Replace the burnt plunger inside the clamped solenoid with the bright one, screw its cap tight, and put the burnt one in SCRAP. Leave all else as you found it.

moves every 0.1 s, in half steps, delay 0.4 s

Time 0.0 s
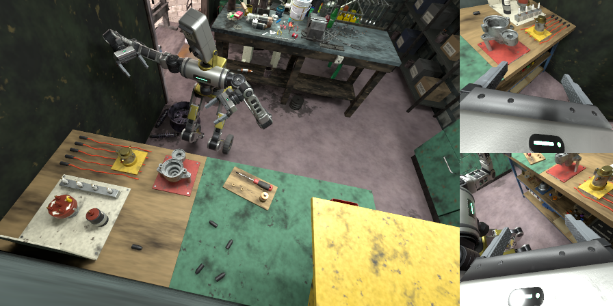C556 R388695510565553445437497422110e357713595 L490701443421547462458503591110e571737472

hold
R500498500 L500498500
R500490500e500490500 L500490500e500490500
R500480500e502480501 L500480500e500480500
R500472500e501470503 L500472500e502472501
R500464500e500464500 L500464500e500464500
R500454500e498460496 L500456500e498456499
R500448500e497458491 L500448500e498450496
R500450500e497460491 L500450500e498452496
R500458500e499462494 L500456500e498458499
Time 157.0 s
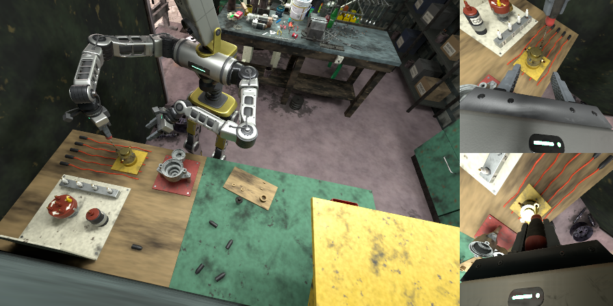C556 R381693398499600500434500575029e373638470 L422697405424562480475500597062e529665384

R498504499501610498500
R498504499500604500500
R500498500500566500500
R500492500500518500500
R500492500500460500500
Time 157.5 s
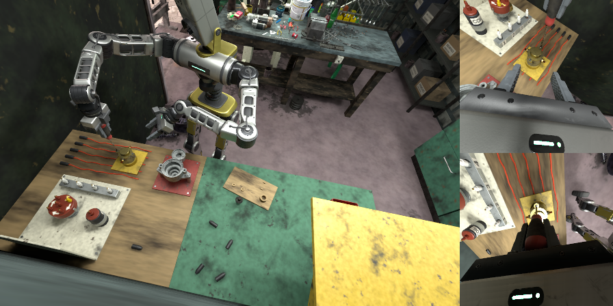C556 R380693398500600500528500596029e374636470 L422697405424562480475500597062e529665384

R503494499500416500500e501498498
R502498501502394501500
R502500501500390500500
R502500501500390500500
R499500502500390500500
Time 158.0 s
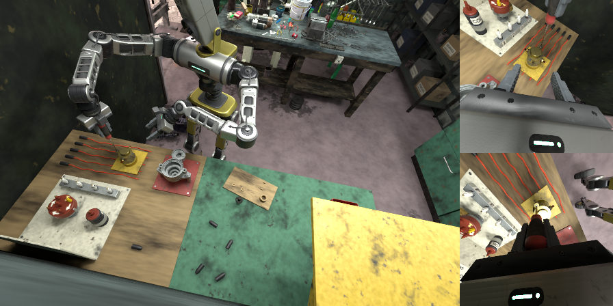C556 R380692398500600500545500590029e374635470 L422697405424562480475500597062e529665384

R500500500500390500500
R500500500500390500500
R499500502500390500500
R499498502500388500500
R499500502500388500500e499500502
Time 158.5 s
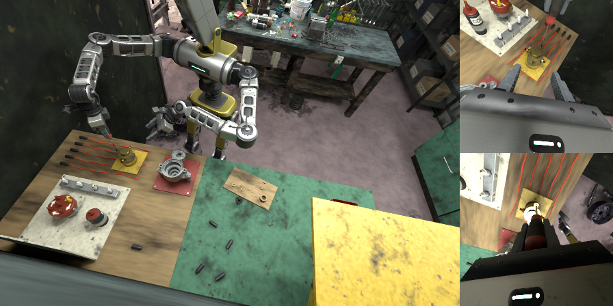C556 R381692399500600500449500586029e374636470 L422697405424562480475500597062e529665384

R500500500500390500500
R500500500500390500500
R499500502500390500500
R499500502500390500500
R497498501500390500500
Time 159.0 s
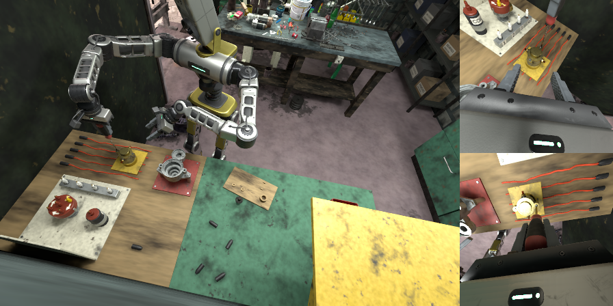C556 R380692399500600500400500502029e373638471 L422697405424562480475500597062e529665384

R498498499502388501500
R500500500502388501500
R501500498500390500500
R498500499500390500500
R498500499500390500500e501498498
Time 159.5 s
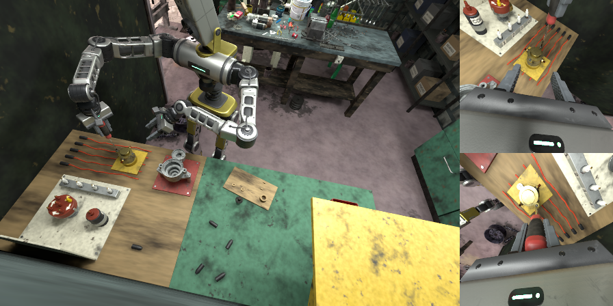C556 R380692399500600500454500411029e372641470 L422697405424562480475500597062e529665384

R500500500500388500500
R501498498500388500500
R501500498502396501500
R500506500502434501500
R500512500
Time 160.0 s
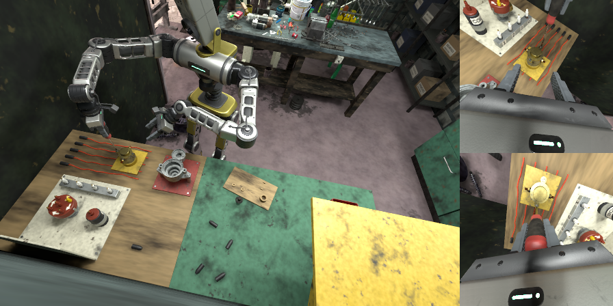C556 R380692399500600500541500409029e372642470 L422697405424562480475500597062e529665384

hold
R497504501500500500500
hold
hold
R499504502502546501500
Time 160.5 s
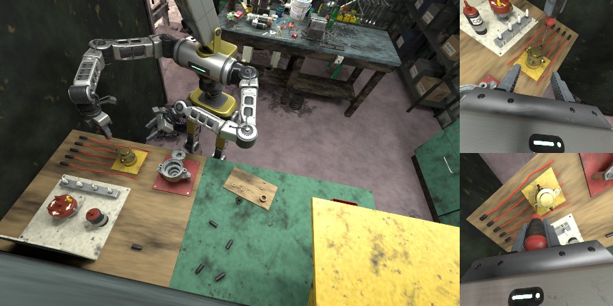C556 R380693398500600500586500448029e372643470 L422697405424562480475500597062e529665384

R499504502500590500500
R499504502500610500500
R499504502500612500500
R501504503502614501500e502490501
R502504501502614501500
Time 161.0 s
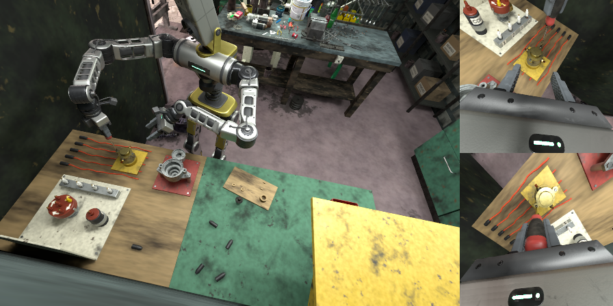C556 R380693398500600500573500432029e372643470 L422697405424562480475500597062e529665384

R502504501502612501500
R501504503500612500500
R501504503500612500500
R500504500500612500500
R500504500501612498500
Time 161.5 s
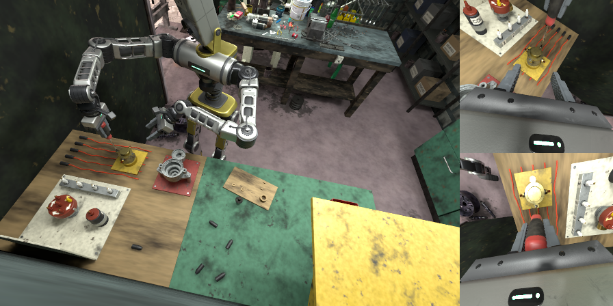C556 R380693399499600500472500404029e372641470 L422697405424562480475500597062e529665384

R500504500501612498500e503490499
R502504501500612500500
R503504499502612501500
R501504498500612500500
R500504500501614498500
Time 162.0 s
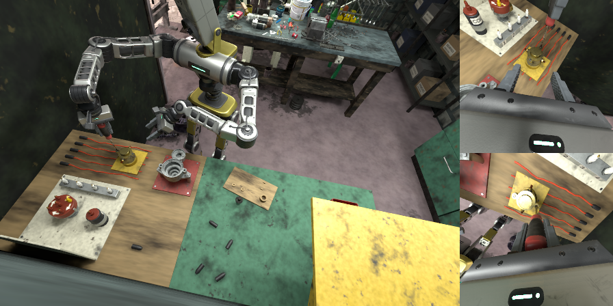C556 R380693399500600500407500463029e372641471 L422697405424562480475500597062e529665384

R500504500500614500500
R501504498500612500500
R501504498500612500500e504490498
R500504500500612500500
R498504499500612500500
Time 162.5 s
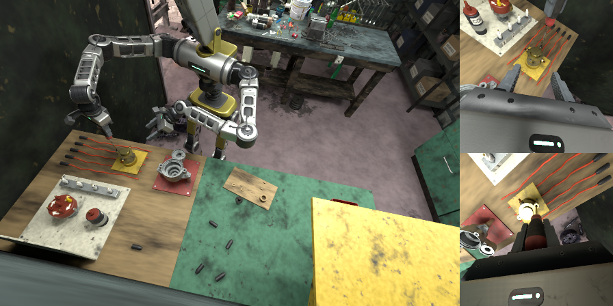C556 R381693398500600500420500560029e373639470 L422697405424562480475500597062e529665384

R498504499500612500500
R498504499500612500500
R498504499500604500500
R500498500500566500500
R500492500500520500500
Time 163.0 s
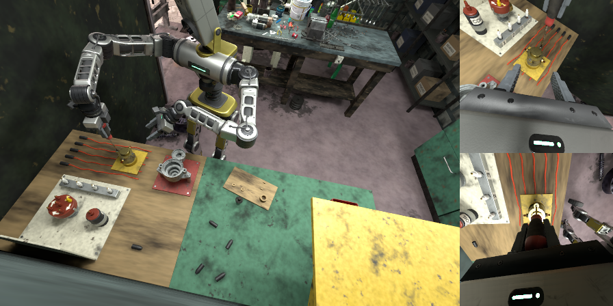C556 R381693398499600500508500600029e374636470 L422697405424562480475500597062e529665384

R500492500500462500500
R500494500500414500500e501498498
R502500501500392500500
R503498499500390500500
R502500501500390500500
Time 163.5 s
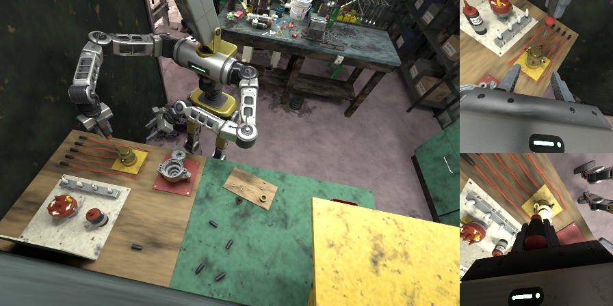C556 R380692398500600500553500585029e374635470 L422697405424562480475500597062e529665384

R500500500500390500500
R499500502500390500500
R499500502500390500500
R501498503500388500500
R501500503502388501500
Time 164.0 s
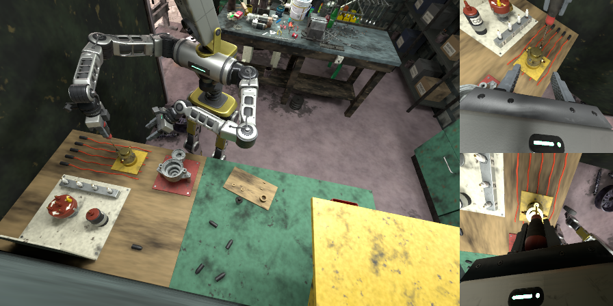C556 R381692398500600500458500591029e374637470 L422697405424562480475500597062e529665384

R500500500500390500500e500500500
R500500500500390500500
R497498501500390500500
R499500502500390500500
R497500501500390500500
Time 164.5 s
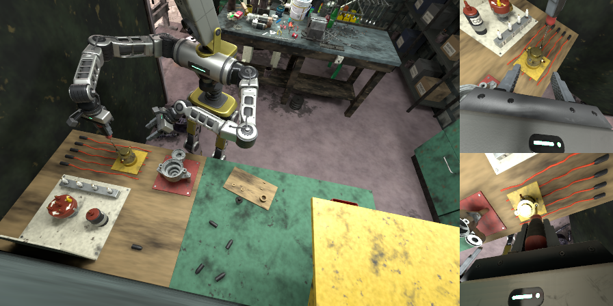C556 R381692399499600500402499522029e373639470 L422697405424562480475500597062e529665384

R500500500502388501500
R500500500502388501500
R498500499500390500500
R498500499501390498500
R498498499501390498500e501500498
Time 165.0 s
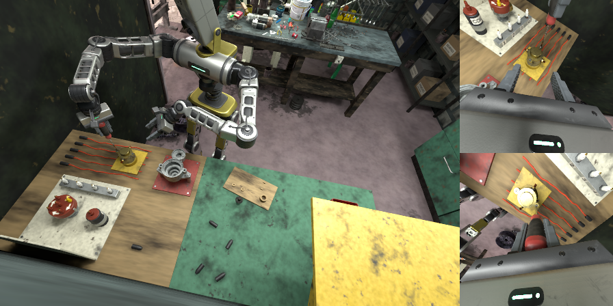C556 R380692399499600500437500422029e372641471 L422697405424562480475500597062e529665384

R501498498500388500500
R500500500500388500500
R500500500502390501500
R498502499500398500500
R501506498500434500500
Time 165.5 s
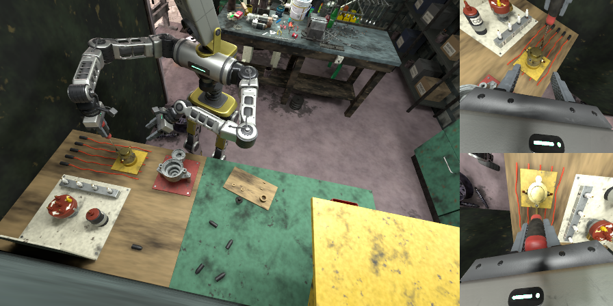C556 R380692399500600500522500403029e372642470 L422697405424562480475500597062e529665384

R500510500500482500500
R500508500500540500500
R499506502500586500500
R499504502500608500500e499492504
R499504502500612500500
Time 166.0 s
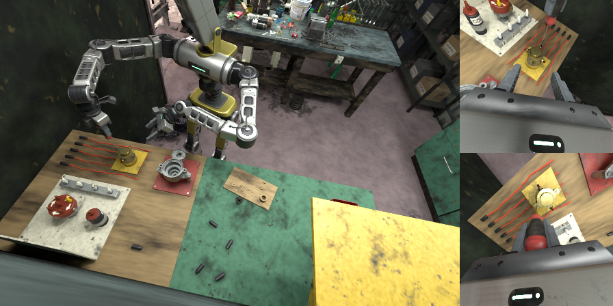C556 R380693398500600500585500448029e372643470 L422697405424562480475500597062e529665384

R501504503502612501500
R502504501502612501500
R502504501500612500500
R501504503500612500500
R501504503500612500500
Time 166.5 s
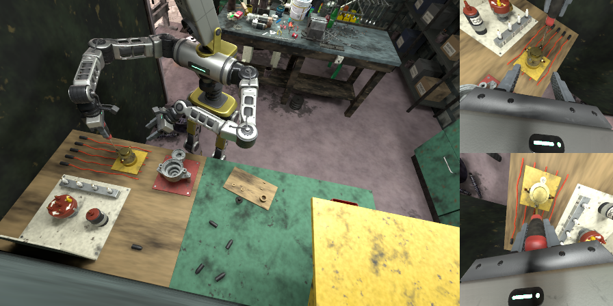C556 R380693399500600500521500402029e372642470 L422697405424562480475500597062e529665384

R502504501500612500500e502490501
R500504500501612498500
R500504500501612498500
R503504499500612500500
R503504499502612501500
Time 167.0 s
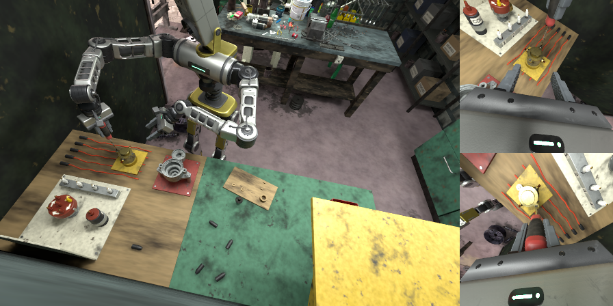C556 R380693399499600499429499430029e372642471 L422697405424562480475500597062e529665384

R501504498501612498500
R500504500501612498500
R500504500500612500500e503490499
R501504498500612500500
R501504498500612500500
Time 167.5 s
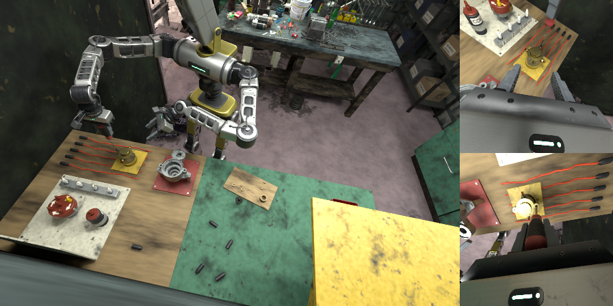C556 R381693399499600500403499523029e373640470 L422697405424562480475500597062e529665384

R500504500500612500500
R498504499500612500500
R498504499500610500500
R498504499500610500500e506488499
R498504499500604500500
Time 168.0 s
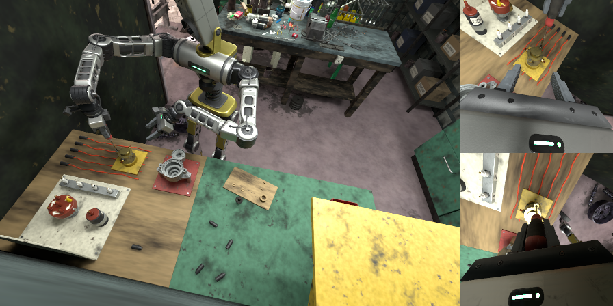C556 R381693398499600500469500595029e373638470 L422697405424562480475500597062e529665384

R500504500500566500500
R500504500500526500500
hold
hold
R500498500
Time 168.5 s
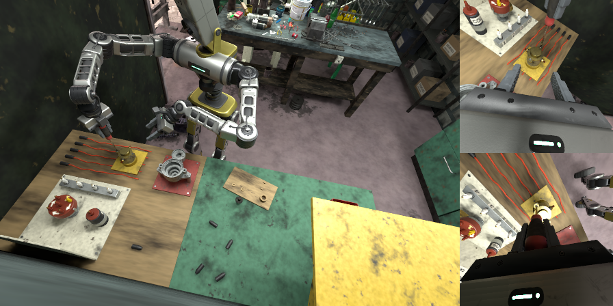C556 R380693398499600500561500579029e374635470 L422697405424562480475500597062e529665384

R500492500500492500500
R500492500500454500500
R500494500500414500500
R500500500500394500500
R500500500500390500500
R502500501500390500500
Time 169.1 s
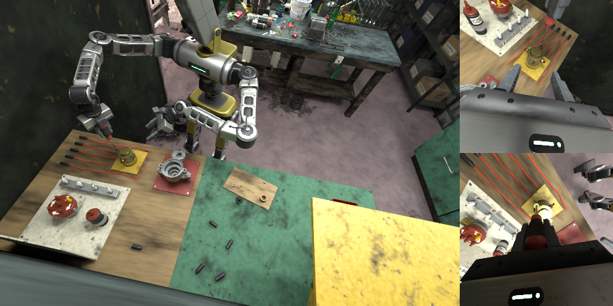C556 R380693398499600500562500579029e374635470 L422697405424562480475500597062e529665384

R502498501500390500500
R501500503500388500500
R501500503500388500500e498500499
R499500502502390501500
R500498500500390500500
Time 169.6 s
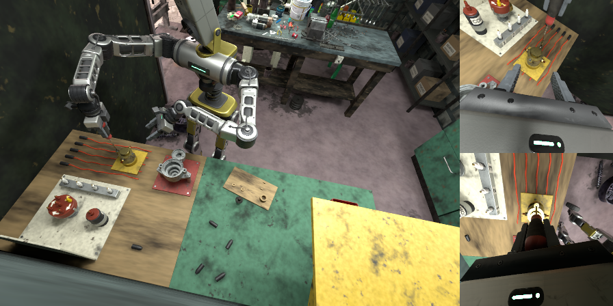C556 R381692398500600500477500597029e373637470 L422697405424562480475500597062e529665384

R500500500500390500500
R499500502500390500500
R499500502500390500500
R499498502500388500500
R499500502500388500500
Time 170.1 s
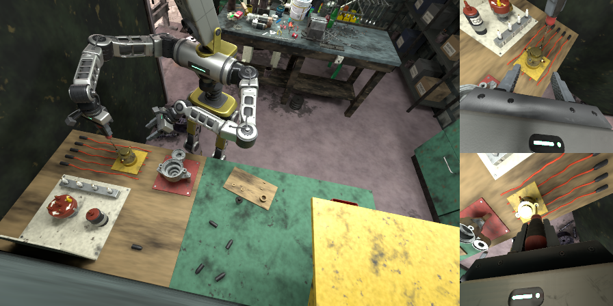C556 R381692399500600500405500532029e373639470 L422697405424562480475500597062e529665384

R498500499500390500500
R498500499502390501500
R498498499502390501500e502498497
R500498500500388500500
R500500500500388500500
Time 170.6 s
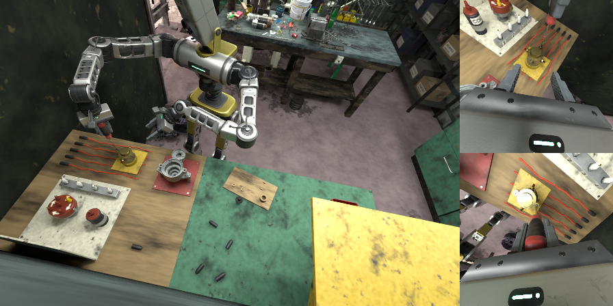C556 R380692399500600500423500436029e372641471 L422697405424562480475500597062e529665384

R498500499500390500500
R499500497503390499500
R501500498502390501500
R501500498500396500500
R500506500500434500500
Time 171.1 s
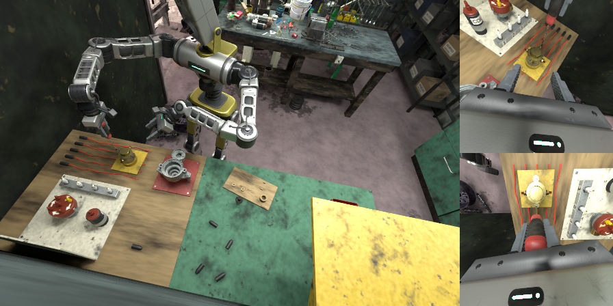C556 R380692399499600500513500401029e372642471 L422697405424562480475500597062e529665384

R500512500500482500500
R500510500500540500500
R499506502500586500500e499494504
R499504502500608500500
R499504502500612500500
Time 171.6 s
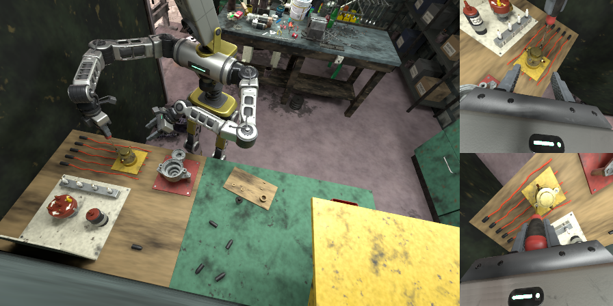C556 R380693398500600500585500447029e372644470 L422697405424562480475500597062e529665384

R499504502500612500500
R499504502500612500500
R501504503500612500500
R502504501500614500500e501492503
R502504501500614500500
